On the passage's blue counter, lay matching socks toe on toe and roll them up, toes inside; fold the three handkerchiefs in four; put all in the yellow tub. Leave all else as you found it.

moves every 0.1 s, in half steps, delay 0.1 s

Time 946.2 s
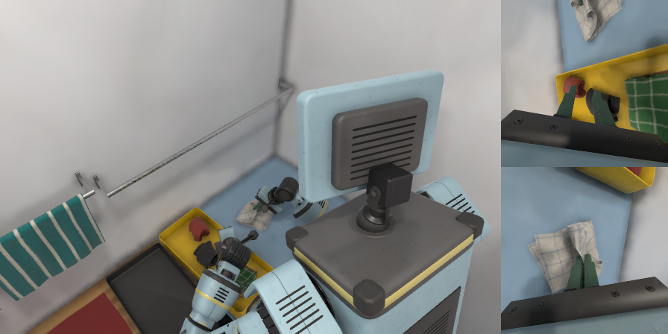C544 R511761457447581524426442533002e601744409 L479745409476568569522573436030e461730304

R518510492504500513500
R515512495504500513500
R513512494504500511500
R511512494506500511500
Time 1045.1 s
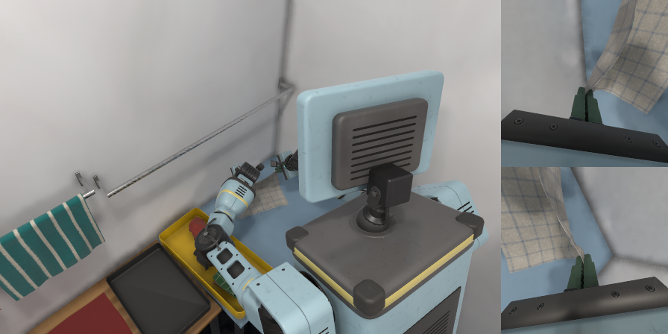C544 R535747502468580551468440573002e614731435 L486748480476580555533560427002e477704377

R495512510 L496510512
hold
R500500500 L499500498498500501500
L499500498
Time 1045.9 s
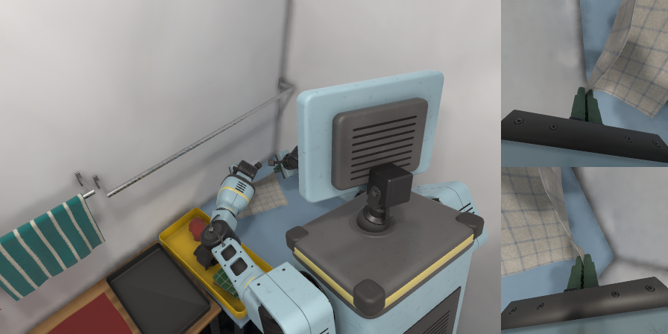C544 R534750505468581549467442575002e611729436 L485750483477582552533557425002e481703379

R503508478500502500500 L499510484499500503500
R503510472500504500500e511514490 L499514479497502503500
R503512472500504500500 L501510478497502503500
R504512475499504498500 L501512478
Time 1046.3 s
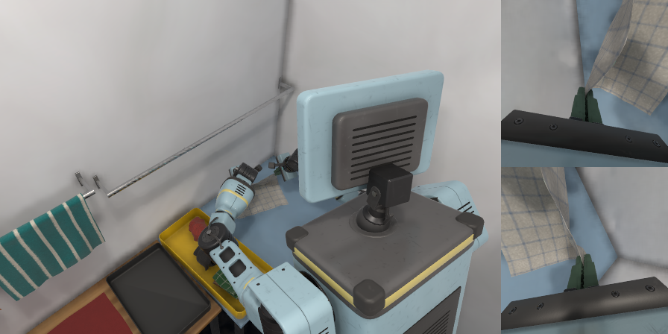C544 R534751501469581549468443576002e613731434 L485752480476582552532557424002e479705378

R505512477 L502514480496500501500
R505514477500502500500 L504514480
R507514477 L506512479496500501500
R509516478 L506514479
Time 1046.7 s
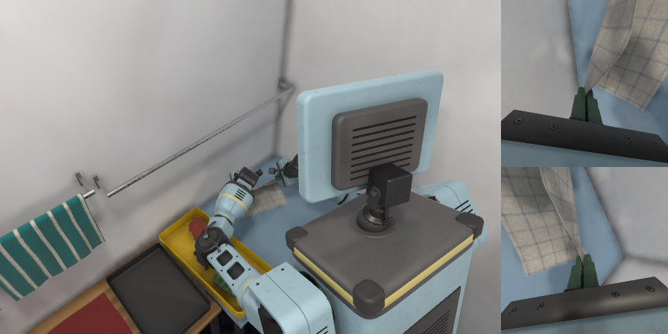C544 R535754496470582549470443576002e614734431 L485755476475583550531556423002e477707375

R508514480 L508516480497500499500
R508516480 L510518480
R508516480 L510516480497500499500
R509518478 L507516478497500499500
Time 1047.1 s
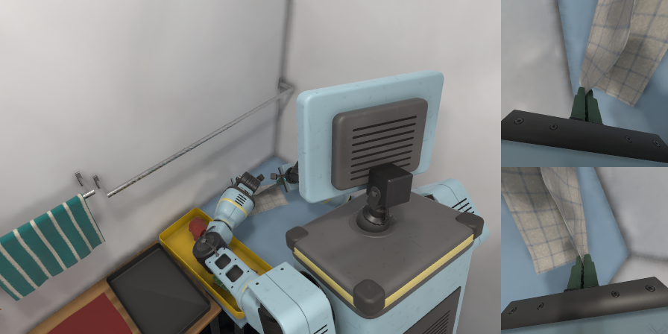C544 R537757491470582550470443576002e617737428 L487758471475584549531555422002e475709372

R507516478 L507518478497500499500
R508518480 L510520480
R508520480 L508520480
R509522478e517510488 L507522478
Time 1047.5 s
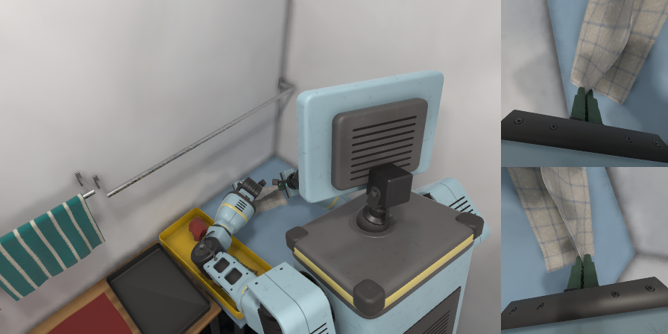C544 R539761487470582550470443576002e620740425 L489762467476585548532553421002e474712370

R507522478e518508490 L507522478
R508522480 L508520480
R508520480 L509520482
R507518483 L507520483
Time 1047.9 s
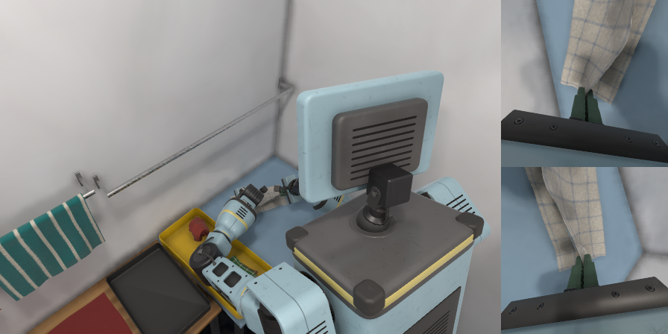C544 R541765482470582550470443576002e623742422 L491766463476584548532553422002e473715366

R506516485 L506518485
R504516488 L504516488
R504514488 L505512490
R504508492 L504508492
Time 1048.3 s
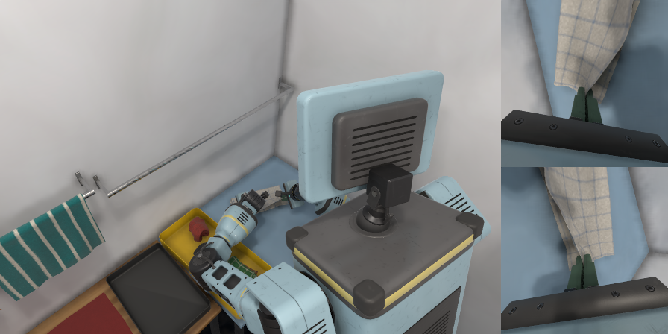C544 R542769479470582550470443576002e625744419 L492770459476585548532553421002e473717364

R501502497
hold
hold
hold
R500504500 L500502500
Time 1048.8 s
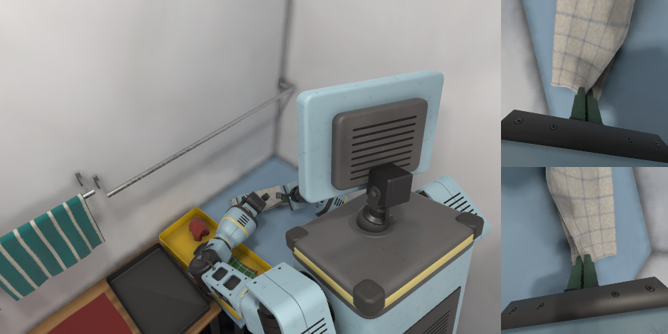C544 R542770478470582550470443576002e626744418 L492771458476585547532553421002e472718363

R502506499 L499506498
R503508497 L499508498
R501508497 L499508498
L499504498
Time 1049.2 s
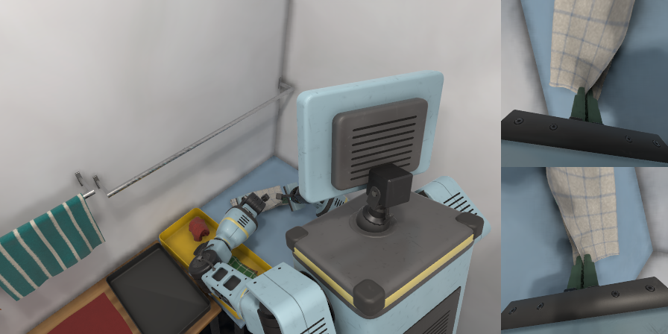C544 R543771478470582550470443576002e626745418 L492772458476585548532553421002e473718363

R500502500
hold
hold
R499500503500500500510 L499500503500500500510
R497498505500500500512 L497498505500500500512
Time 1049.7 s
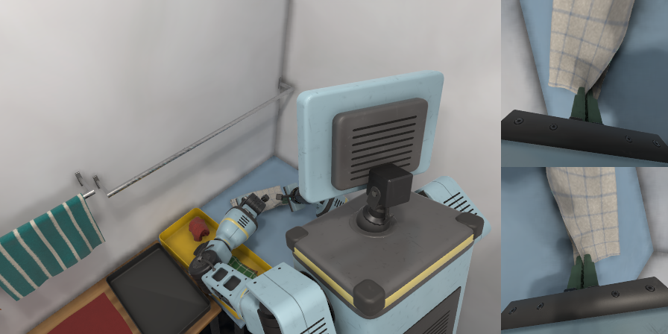C544 R543772478470582550470443576003e627745418 L492773458476585548532553421003e473719363

R497500505 L498496507
R499500504 L497496505
R501498502 L499494503
R501496497 L501494497
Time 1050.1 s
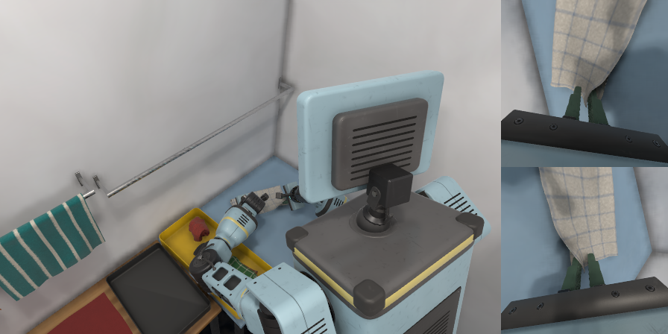C544 R542771478470582550470443576013e626744418 L492772459476585548532553421014e473718364

R504492494 L504492494
R506490492500500500503 L505490490500500500503
R507490489 L505488490
R506490487 L504490488500500500503
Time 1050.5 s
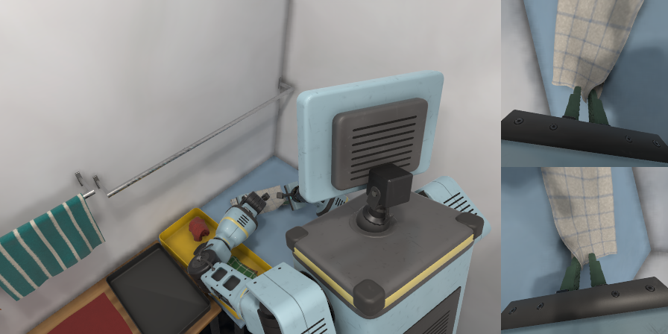C544 R543769477470582550470443576017e627745418 L493770457476584548531553421017e472718363

R506488487 L506488487
R507484489500500500503 L506486487
R507482489e508496506 L507480489e489488499
R507478489 L505478490498500501504
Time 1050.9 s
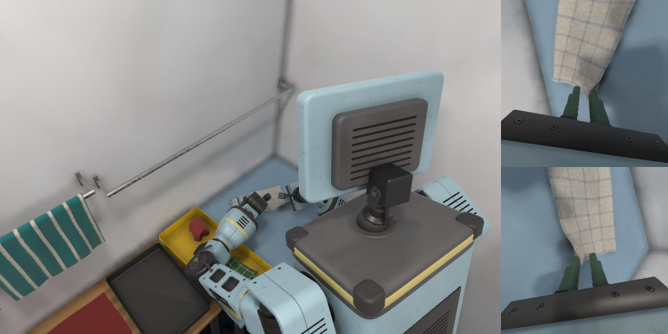C544 R545766475470582550470443576020e628745417 L494767455476584548532553422018e470718362

R508474491 L505474490
R507470489500500500505 L505470490500500500506
R508468487 L506466492
R513468487 L506466492500500500506
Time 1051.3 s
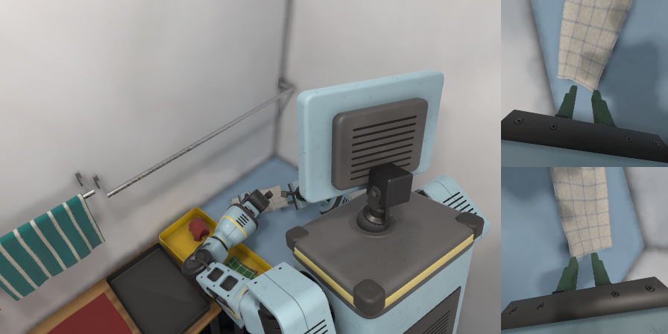C544 R546760472470581550470442576025e629744418 L495761453475584547531553421028e468715361

R514470487 L506466494
R514470487500500500505 L506464494500500500506
R513470487 L506466494
R513472487 L506470494
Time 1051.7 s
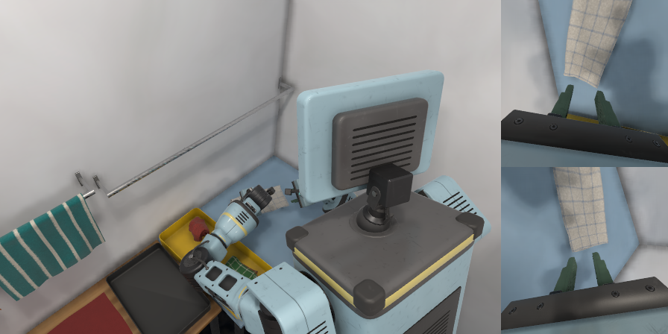C544 R549754469470581550470442576030e630744418 L496753451475584548531553421040e467713362

R508482493 L503480497
hold
hold
hold
R484500503498488494503e492488520 L483480489500496500500
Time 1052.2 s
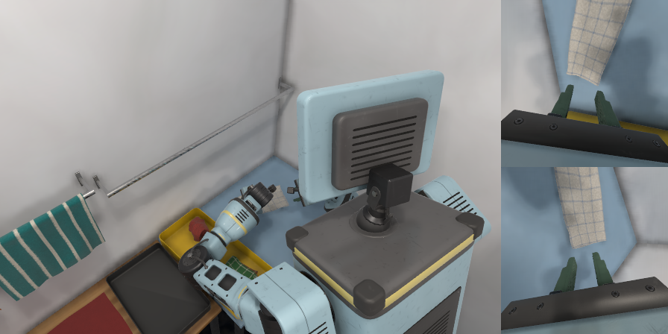C544 R551751468470581550470442576030e630744418 L497750451476585547531553421040e466712362

R470500504496474489504e482480534 L468460479502492499500
R464500506496468487500e476478536 L457450474503490501500
R466502505496468487500e477480531 L458456470503490501500
R468500505496468487500 L456456469503490501500
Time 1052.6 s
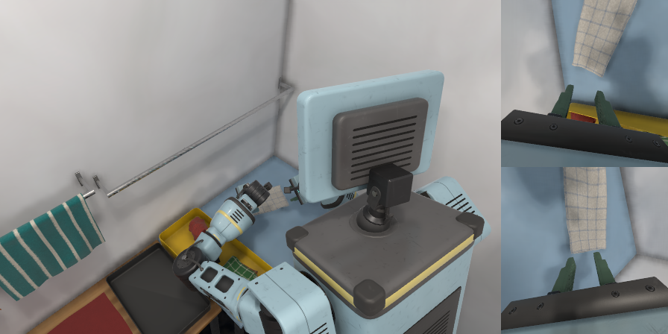C544 R546751469469584545458446572034e627741424 L493744448474584547534554423040e462709360

R468502505496468487504 L456460469502492499500
R468502505497468486500 L455466467502492499500
R470502504497468486500 L454472463501490502500
R470502506496470487500 L452482459501490502500
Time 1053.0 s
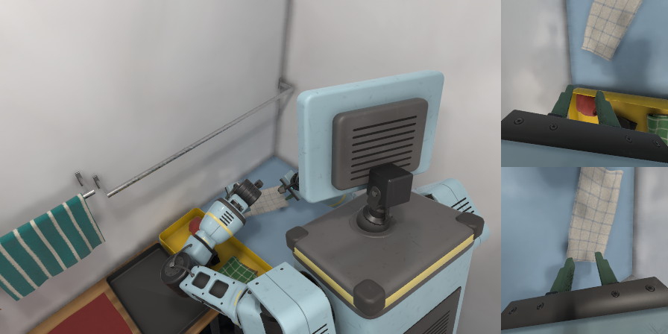C544 R539751470468588535437453561038e622736430 L483735441471583547539555427040e455706353

R473502507496470487504 L452488457502490499500
R472502505496468487500 L451496455502490499500
R474502505496468487500 L450498453503490501500
R475504506496468487500 L450500452503490501500
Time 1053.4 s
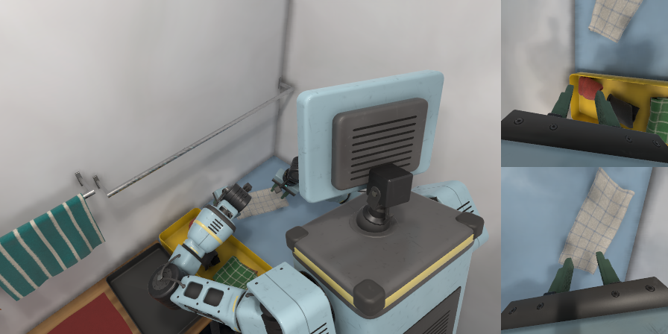C544 R532752471471593524418463543042e615731435 L472731431466582546545557431040e449704343

R477504506497470486500 L447502448502492499500
R477506506498470488500 L444502447502492499500
R477508506496470489503 L443502445503492501500e476480430
R479512507496470487500 L443500443503490501500e479476427
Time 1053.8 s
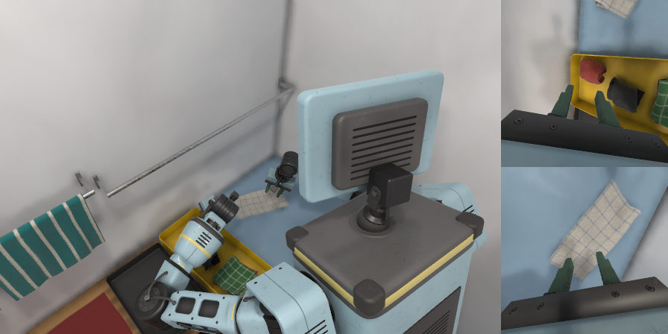C544 R527753472476596516407473524042e608725438 L460731420463581545549558435040e444703329

R479516505496470487500 L440502442502490499500e483476424
R479520507496470489500 L437502439502490499500e488472420
R480526505497470486500 L436506437500492500500
R481524506498470488500 L436502435503492501500
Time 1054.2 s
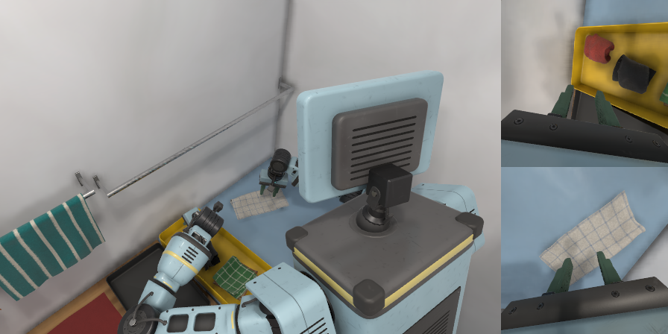C544 R522757473483598508402483503045e601720440 L447732407460581543553559440040e440698313

R483530506496470487500 L433506434503490501500
R482530508496472487500 L430506431502490499500
R480530505498470488500 L430506431502490499500
R483534506498470488500 L429508427503490501500
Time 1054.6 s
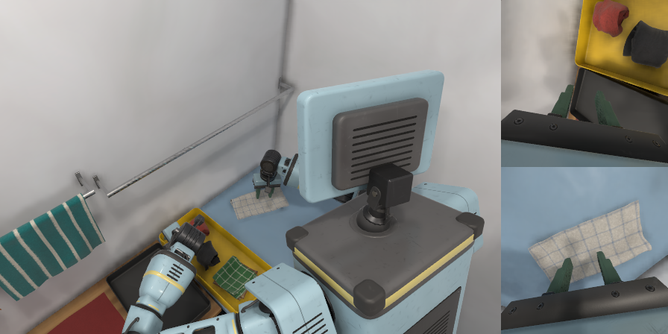C544 R518762475492600502402492481045e592714440 L433733393456580542557561444040e440689295

R487532506496472489500 L434506431503492501500
R493518504497484492500 L457504455
hold
hold
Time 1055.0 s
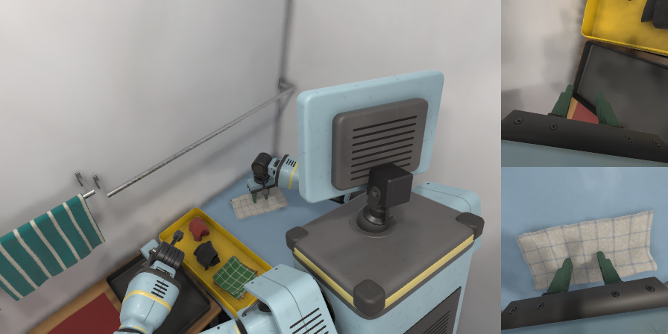C544 R515769476500600499407499463045e582708437 L420734379454579541559562448040e443679281

hold
hold
hold
R500508500500504500500
R500516500500506500500 L500500500
